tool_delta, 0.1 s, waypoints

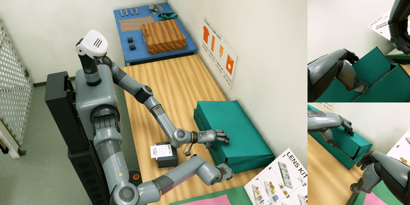R 238 1102 631, -7 98 19, 89 -3 46, 58, tips 16 10 124, 27 84 125, 6 84 125, -16 84 121. L 281 1084 797, 71 71 1, -71 71 -1, 70, tips 17 -4 124, 28 -91 125, 6 -90 125, -16 -86 121. Base. Camera 1214, -4 69 72, 100 6 0

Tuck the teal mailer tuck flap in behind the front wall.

R501500499500500499499t500500500i500499500r500500500 L500504500499501500484t499497500i500503500m500501500r500501500 B500500500
